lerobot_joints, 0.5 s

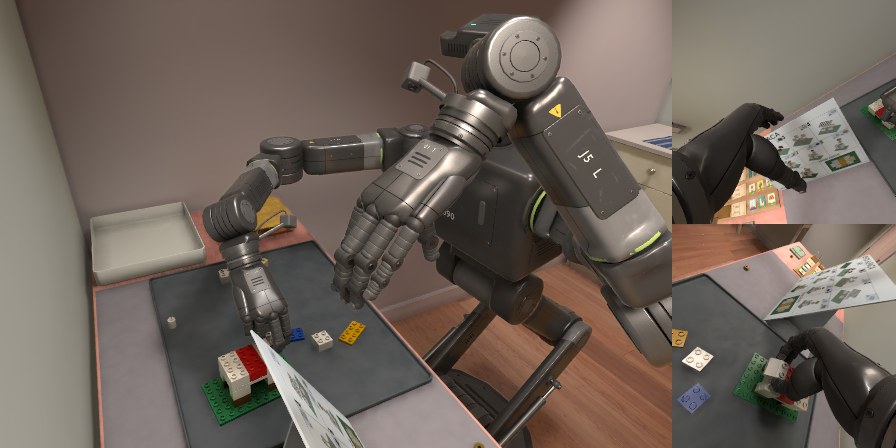R joints 96 22 -87 73 114 -64 -45, 550 1 103, -1 1 -100, -1 100 1, 26, tips 15 26 124, 24 66 126, 7 67 125, -11 43 56, -22 42 51. L joints 111 42 -51 90 71 -111 38, 524 259 397, 0 0 -100, -100 0 0, 96, tips 15 12 123, 21 -106 124, 4 -106 125, -13 -107 122, -28 -104 102. Torso joints 206. Base. Camera 782 545 656, -48 -73 -48, -84 54 2
{"right_j1.pos": 95.7, "right_j2.pos": 22.1, "right_j3.pos": -87.2, "right_j4.pos": 72.9, "right_j5.pos": 114.0, "right_j6.pos": -63.7, "right_j7.pos": -45.4, "right_grip.pos": 27, "right_thumb_x.pos": 15.2, "right_thumb_y.pos": 25.5, "right_thumb_z.pos": 124.4, "right_index_x.pos": 23.8, "right_index_y.pos": 66.4, "right_index_z.pos": 125.7, "right_middle_x.pos": 6.7, "right_middle_y.pos": 66.9, "right_middle_z.pos": 125.2, "right_ring_x.pos": -10.5, "right_ring_y.pos": 42.8, "right_ring_z.pos": 55.7, "right_little_x.pos": -22.1, "right_little_y.pos": 42.0, "right_little_z.pos": 50.9, "left_j1.pos": 110.5, "left_j2.pos": 42.4, "left_j3.pos": -51.0, "left_j4.pos": 89.9, "left_j5.pos": 71.2, "left_j6.pos": -111.0, "left_j7.pos": 37.8, "left_grip.pos": 100, "left_thumb_x.pos": 15.0, "left_thumb_y.pos": 12.0, "left_thumb_z.pos": 123.1, "left_index_x.pos": 21.1, "left_index_y.pos": -105.7, "left_index_z.pos": 124.2, "left_middle_x.pos": 4.0, "left_middle_y.pos": -106.2, "left_middle_z.pos": 125.3, "left_ring_x.pos": -12.5, "left_ring_y.pos": -106.9, "left_ring_z.pos": 121.5, "left_little_x.pos": -28.1, "left_little_y.pos": -104.4, "left_little_z.pos": 102.2, "t1.pos": 205.6, "forward.pos": 0.0, "left.pos": 0.0, "turn_left.pos": 0.0}

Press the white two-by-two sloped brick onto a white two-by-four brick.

{"right_j1.pos": 95.6, "right_j2.pos": 22.1, "right_j3.pos": -88.7, "right_j4.pos": 72.3, "right_j5.pos": 115.4, "right_j6.pos": -62.4, "right_j7.pos": -46.1, "right_grip.pos": 12, "right_thumb_x.pos": 16.9, "right_thumb_y.pos": 49.4, "right_thumb_z.pos": 117.3, "right_index_x.pos": 22.3, "right_index_y.pos": 53.9, "right_index_z.pos": 121.5, "right_middle_x.pos": 6.1, "right_middle_y.pos": 56.1, "right_middle_z.pos": 121.3, "right_ring_x.pos": -10.7, "right_ring_y.pos": 43.0, "right_ring_z.pos": 55.3, "right_little_x.pos": -21.4, "right_little_y.pos": 41.1, "right_little_z.pos": 51.4, "left_j1.pos": 110.6, "left_j2.pos": 42.3, "left_j3.pos": -51.0, "left_j4.pos": 89.7, "left_j5.pos": 71.1, "left_j6.pos": -111.0, "left_j7.pos": 37.7, "left_grip.pos": 100, "left_thumb_x.pos": 15.0, "left_thumb_y.pos": 12.0, "left_thumb_z.pos": 123.1, "left_index_x.pos": 21.1, "left_index_y.pos": -105.7, "left_index_z.pos": 124.2, "left_middle_x.pos": 4.0, "left_middle_y.pos": -106.2, "left_middle_z.pos": 125.3, "left_ring_x.pos": -12.5, "left_ring_y.pos": -106.9, "left_ring_z.pos": 121.5, "left_little_x.pos": -28.1, "left_little_y.pos": -104.4, "left_little_z.pos": 102.2, "t1.pos": 205.3, "forward.pos": -0.1, "left.pos": -0.1, "turn_left.pos": 0.0}
